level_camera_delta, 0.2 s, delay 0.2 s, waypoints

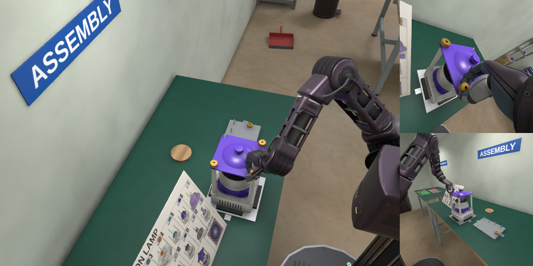R 138 867 605, 1 100 0, -31 0 95, 20, tips 12 23 104, 20 53 105, 5 58 104, -8 35 48, -18 35 44. Base. Camera 1124, -3 74 67, 100 3 0

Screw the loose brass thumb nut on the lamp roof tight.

R500499501499408500509t501496500i500506500m500502500r500500501l500500501 B500500500
